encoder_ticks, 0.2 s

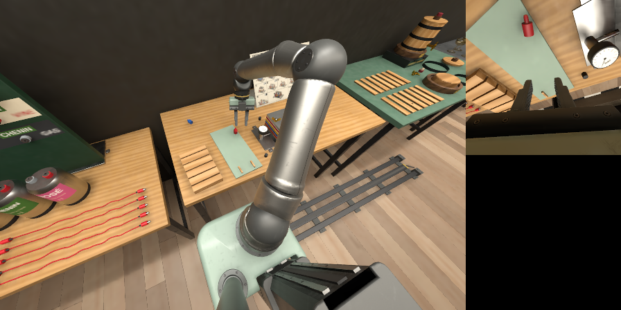R joints 49 39 44 96 -21 76 -156, 483 -142 135, -31 14 -94, -40 -92 0, 36. Torso joints 498. Base. Camera -3 121 677, 51 -23 -83, -41 -91 0
2611,2491,2548,3135,1806,2915,278,36,498,0,0,2048

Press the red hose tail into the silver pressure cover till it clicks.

2532,2622,2513,2974,1791,3019,280,36,498,0,0,2048
